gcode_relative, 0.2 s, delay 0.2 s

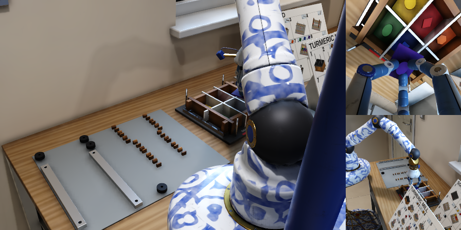R 382 -428 118, 0 1 -100, 10 -99 -1, 19, tips 0 -18 147, 15 9 146, -16 9 146. Base. Camera -131 470 662, 57 -62 -54, -73 -68 1

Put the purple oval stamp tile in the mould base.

G91 G1 X2.0 Y-15.8 Z-14.3 A0.0 B0.0 C-3.9 S4.9
